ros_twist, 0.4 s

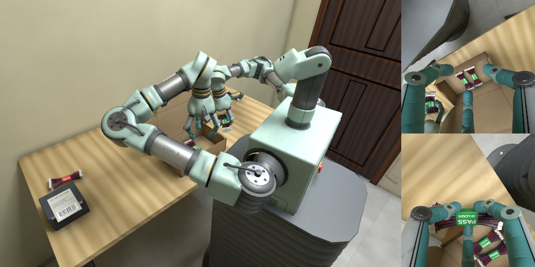R 367 -211 128, -20 -18 -96, -21 97 -14, 30, tips 0 -21 145, 18 8 144, -24 14 147. L 316 59 256, 0 0 -100, 21 98 0, 54, tips 0 35 146, 30 -18 146, -30 -17 146. Base. Camera -80 595 773, 47 -63 -62, -80 -60 1

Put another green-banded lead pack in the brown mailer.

right_twist: {linear: {x: 0.097, y: 0.179, z: -0.008}, angular: {x: -0.17, y: 0.08, z: 1.18}}
right_gripper: {position: 0.015}
right_thumb: {thumb_x: 0.000, thumb_y: 0.000, thumb_z: 0.000}
right_index: {index_x: 0.000, index_y: 0.000, index_z: 0.000}
right_middle: {middle_x: 0.000, middle_y: 0.000, middle_z: 0.000}
left_twist: {linear: {x: -0.001, y: 0.002, z: 0.000}, angular: {x: 0.00, y: 0.00, z: 0.00}}
left_gripper: {position: 0.054}
left_thumb: {thumb_x: 0.000, thumb_y: 0.000, thumb_z: 0.000}
left_index: {index_x: 0.000, index_y: 0.000, index_z: 0.000}
left_middle: {middle_x: 0.000, middle_y: 0.000, middle_z: 0.000}
cmd_vel: {linear: {x: 0.000, y: 0.000}, angular: {z: 0.000}}
